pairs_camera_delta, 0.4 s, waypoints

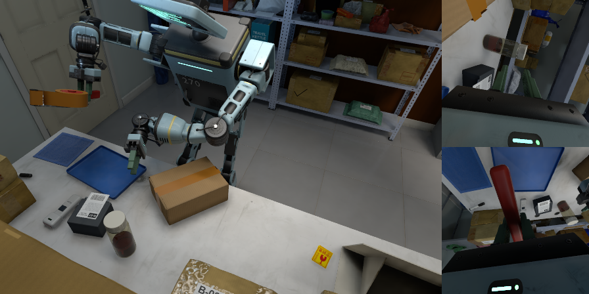R -554 -200 1150, -15 95 26, 96 20 -18, 22. L -328 81 1047, -2 84 -54, 0 -54 -84, 32. Base. Camera 1729, 2 -74 -67

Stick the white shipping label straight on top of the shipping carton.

R: position x=+1 y=-1 z=-1 rotation rx=-0.6 ry=-0.1 rz=+0.0 grip=-22 | L: position x=+1 y=+0 z=+0 rotation rx=+0.0 ry=+0.0 rz=+0.1 | base forward=+21 left=-45 turn_left=-6.8
